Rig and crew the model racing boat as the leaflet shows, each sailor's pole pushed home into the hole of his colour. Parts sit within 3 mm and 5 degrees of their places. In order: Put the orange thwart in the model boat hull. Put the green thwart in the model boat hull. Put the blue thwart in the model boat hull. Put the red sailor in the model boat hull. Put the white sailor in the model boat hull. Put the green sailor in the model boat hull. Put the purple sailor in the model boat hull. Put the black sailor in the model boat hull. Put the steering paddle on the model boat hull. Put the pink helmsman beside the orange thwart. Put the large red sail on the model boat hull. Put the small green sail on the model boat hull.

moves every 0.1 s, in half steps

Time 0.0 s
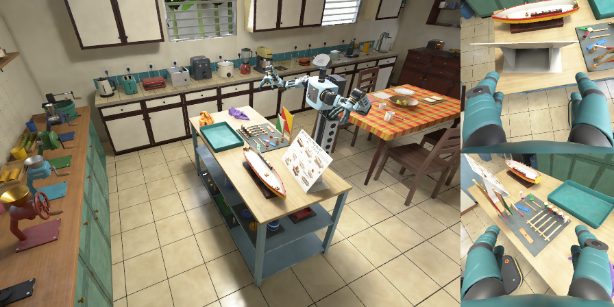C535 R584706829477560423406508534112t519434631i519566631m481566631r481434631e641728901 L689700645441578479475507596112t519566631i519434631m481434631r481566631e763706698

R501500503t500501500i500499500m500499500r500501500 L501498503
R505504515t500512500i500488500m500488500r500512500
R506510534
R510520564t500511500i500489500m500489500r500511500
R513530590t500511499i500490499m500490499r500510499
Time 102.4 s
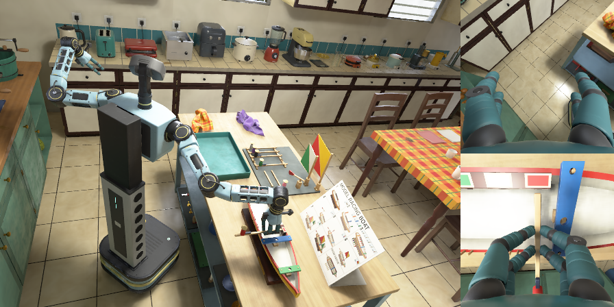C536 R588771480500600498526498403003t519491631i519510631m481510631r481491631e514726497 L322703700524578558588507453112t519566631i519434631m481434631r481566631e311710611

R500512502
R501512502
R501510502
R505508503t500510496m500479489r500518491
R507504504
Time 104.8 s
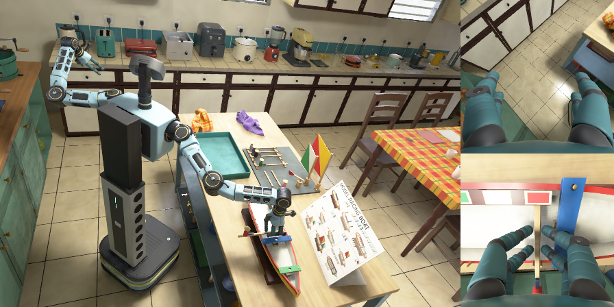C536 R592774481500600498526498403014t519485631i519515631m481515631r481485631e518725499 L322703700524578558588507453112t519566631i519434631m481434631r481566631e311710611

Rt500497500m500503500r500497500
hold
hold
R500476502e501500502
R501454504500500498500e503502503
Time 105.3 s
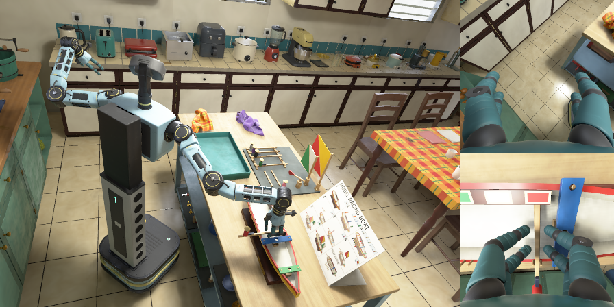C536 R592772481500600498526498403020t519482631i519518631m481518631r481482631e518725499 L322703700524578558588507453112t519566631i519434631m481434631r481566631e311710611

R505444512499504489500e494514500
R512446519495510478500e479524495
R516458527492514467500e463536491
R519468532492516459500
R522476536493516455500
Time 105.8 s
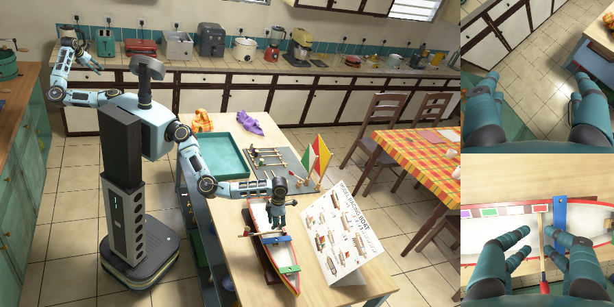C536 R595762485520598493517490402020t519482631i519518631m481518631r481482631e513730498 L322703700524578558588507453112t519566631i519434631m481434631r481566631e311710611

R522480536493516455500
R523480539493516455500
R524482537493516455500
R524482537493516455500
R520484534494514459500
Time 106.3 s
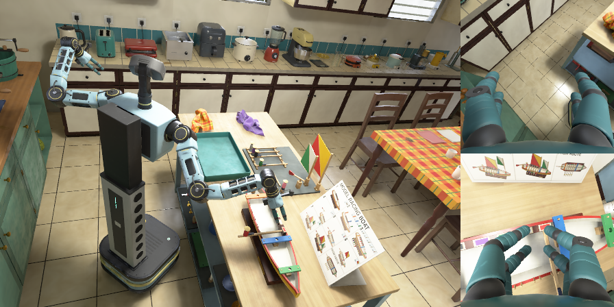C536 R601758492549586483500481402020t519482631i519518631m481518631r481482631e504739497 L322703700524578558588508453112t519566631i519434631m481434631r481566631e311710611

R517486529494512466500
R514488524497510472500
R509494515498506483500e486508498
hold
hold
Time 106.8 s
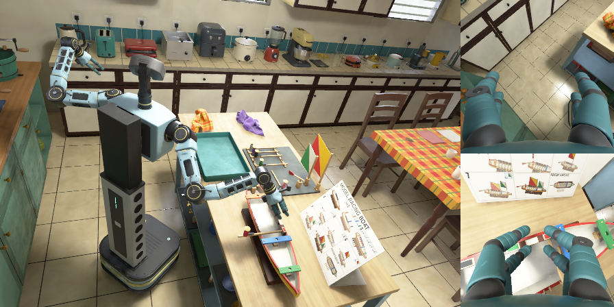C536 R603756496560577478492479403020t519482631i519518631m481518631r481482631e501743498 L322703701524578558588507453112t519566631i519434631m481434631r481566631e311710611

hold
hold
B502500503
B508502512
B516504526
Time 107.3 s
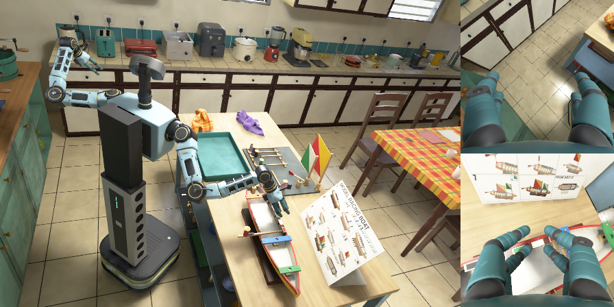C536 R606756502561577481495480402020t519482631i519518631m481518631r481482631e502743500 L319703699523577559589508455112t519566631i519434631m481434631r481566631e311710611

R502498507498500500500 B524505539
B530507550
B536509560
B541511567
B543512572
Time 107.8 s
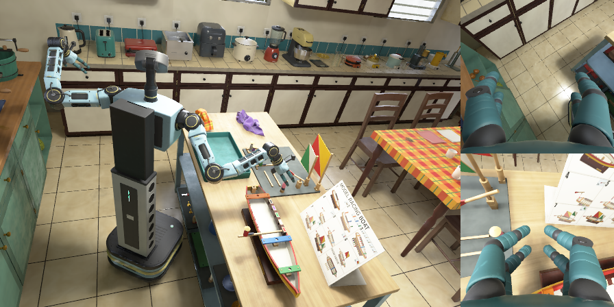C536 R621756563564577494516479404020t519482631i519518631m481518631r481482631e519743535 L299703694510578562597508476112t519566631i519434631m481434631r481566631e310710605

B544512574
B544512573
B542511570
B539510564
B534509556
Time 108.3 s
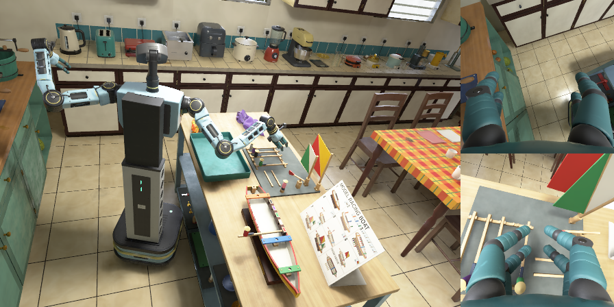C536 R621756639563577510540479411020t519482631i519518631m481518631r481482631e530742586 L276703681493578562600507502112t519566631i519434631m481434631r481566631e310710598

B527507545
B519505533
B512502520
hold
hold
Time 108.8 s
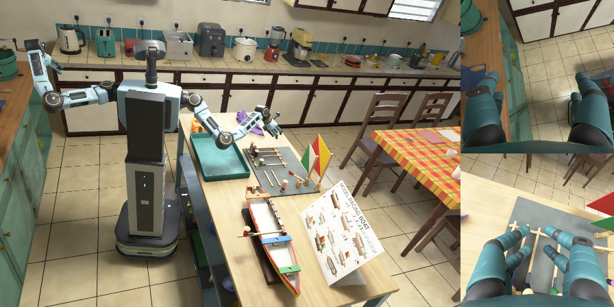C536 R617756664562577515548478415020t519482631i519518631m481518631r481482631e531743607 L269704676488578562599507510112t519566631i519434631m481434631r481566631e311710595

hold
hold
hold
hold
hold
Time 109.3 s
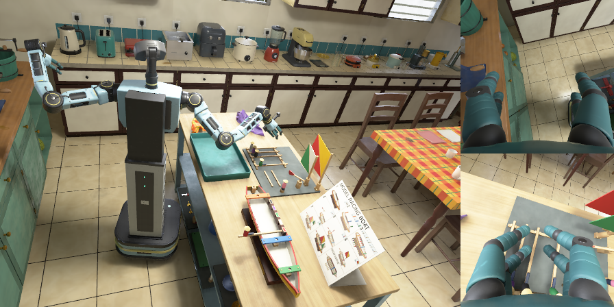C536 R617756663562577516548479415020t519482631i519518631m481518631r481482631e531743607 L269703675488578562599507510112t519566631i519434631m481434631r481566631e311710595

hold
R497520514502506507500
R494540532507512512500
R491566551511522521500
R488582563514526526500
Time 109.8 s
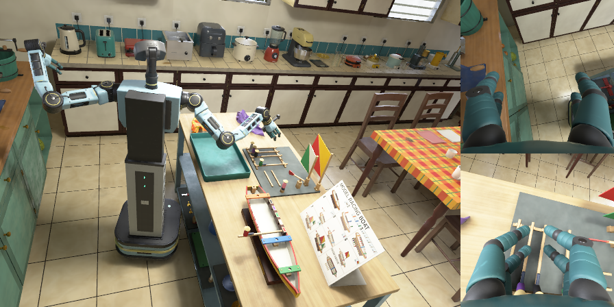C536 R616763668557581514542486410020t519482631i519518631m481518631r481482631e532743610 L269703675488578562599507510112t519566631i519434631m481434631r481566631e311710595

R488586565514528526500
R487580561514526524500
R488560547512520519500
R492540533509514515500
R495524519
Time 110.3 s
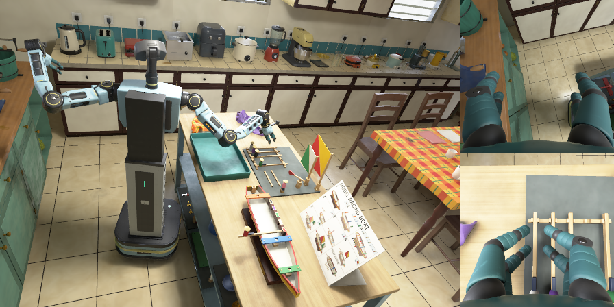C536 R614778679546588513529499404020t519482631i519518631m481518631r481482631e535745619 L269703675488578562599507510112t519566631i519434631m481434631r481566631e311710595

R497514512503504505500
R499508506
hold
hold
hold
R500504500498500508500
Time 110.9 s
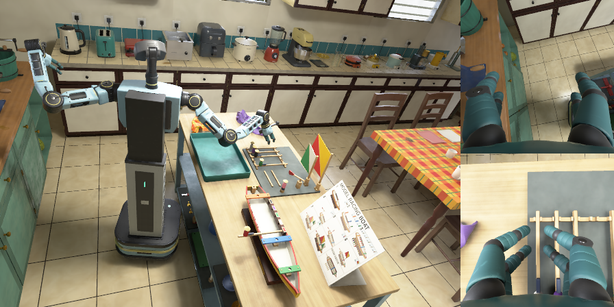C536 R614779680545588513527501404020t519482631i519518631m481518631r481482631e536745620 L269703675488578562599507510112t519566631i519434631m481434631r481566631e311710595

R500508500496500516500
R502512500493500521500
R502514500492500523500
R502514500492500525500
R502516500493500527500
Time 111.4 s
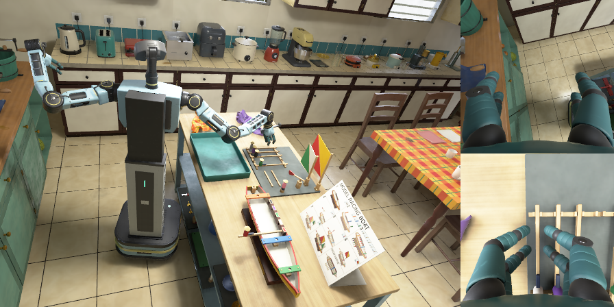C536 R614782680531595509527500404020t519482631i519518631m481518631r481482631e540742624 L269703675488578562599507510112t519566631i519434631m481434631r481566631e311710595

R502514500493500527500
R502516500491500527500
R502514500492500525500
R502514500492500525500
R502516500492500525500
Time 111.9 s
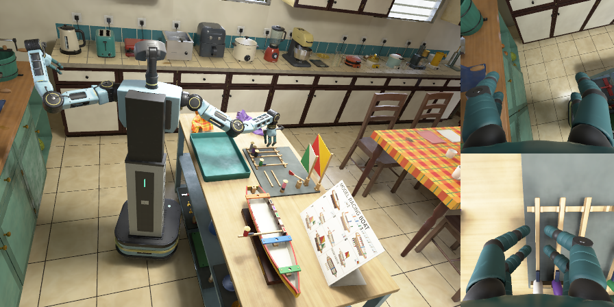C536 R614786680512599503528500404020t519482631i519518631m481518631r481482631e545736633 L269703675488578562599507510112t519566631i519434631m481434631r481566631e311710595

R502518500492500525500
R502522499495500519500
R502528499497500512500
R500530498499500506500
R500526498
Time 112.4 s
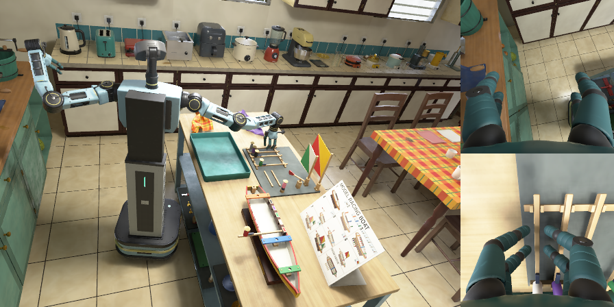C536 R614792679500600500528500404020t519482631i519518631m481518631r481482631e547730642 L269703675488578562599507510112t519566631i519434631m481434631r481566631e311710595

R500518500
R500512500
hold
hold
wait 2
Rt500505500i500496500m500494500r500506500
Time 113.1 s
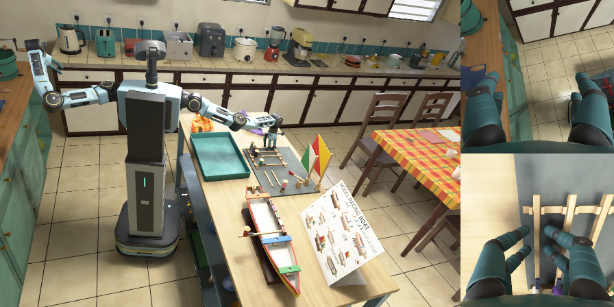C536 R614794679500600500528500404020t519482631i519518631m481518631r481482631e547731643 L269703675488578562599507510112t519566631i519434631m481434631r481566631e311710595

hold
R498500500t500505500i500496501m500494500
Rt500505500i500496501m500494500r500506500
Rt500505500i500495500m500494500r500506500
Rt500506500i500494500m500496500r500503500
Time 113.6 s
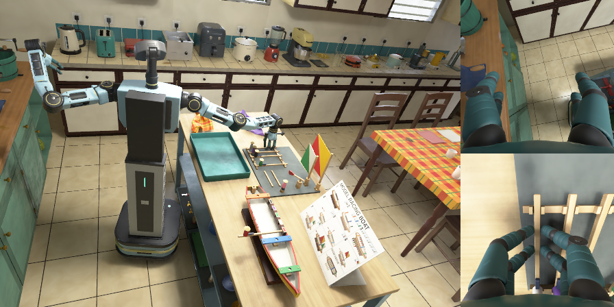C536 R614794679500600500528500404007t518489631i519513632m481511632r481489632e547731643 L269703675488578562599507510112t519566631i519434631m481434631r481566631e311710595

R500500500t500500499i500494499m500499499r500500499
Rt500505498i500492497m500490496r500509496
Rt500510495i500486493m500483492r500517492
Rt500514493i500481490m500478489r500522489
hold
